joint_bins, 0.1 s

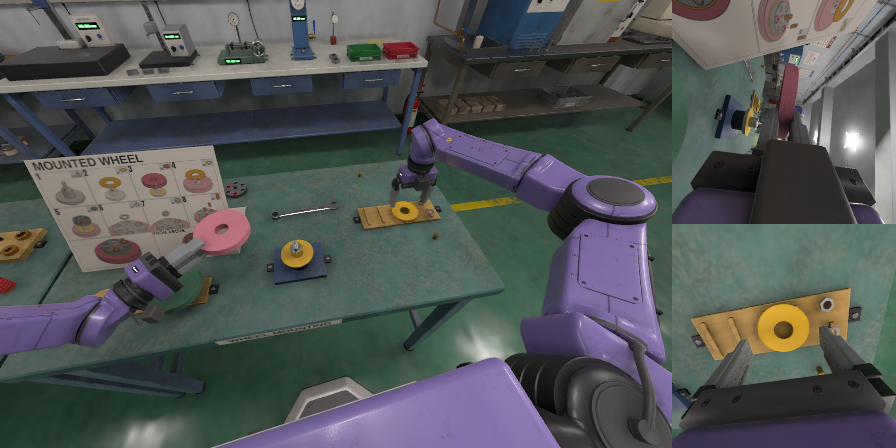R joints 103 54 69 78 69 98 -4, 578 -372 68, 0 -1 -100, -7 -100 1, 94. L joints 143 39 -11 124 111 -79 -59, 487 207 145, 59 -81 -1, 1 -1 100, 19. Torso joints 734. Base. Head -14 50. Camera 125 -19 585, 62 -16 -77, -25 -97 0

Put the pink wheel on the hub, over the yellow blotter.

128 128 128 128 128 128 128 255 122 123 140 133 136 132 118 24 128 128 128 128 128 128
